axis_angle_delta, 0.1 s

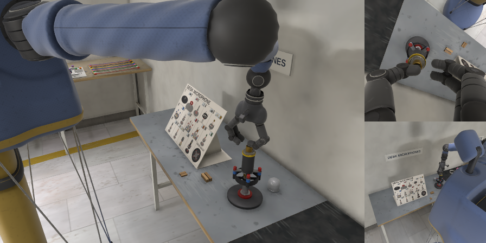R 633 -484 242, -3 10 -99, -27 96 11, 21, tips 0 -21 155, 15 22 160, -15 22 160. Base. Camera -54 -1106 797, 49 74 -45, 82 -57 -3

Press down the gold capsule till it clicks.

position: -0.1 0.0 -1.0; rotation: 0.86 0.52 -0.03 0.5; gripper: 2.5; thumb: 0.0 -0.5 0.6; index: 0.0 0.0 0.0; middle: 0.0 0.0 0.0
base: 0.0 0.0 0.0
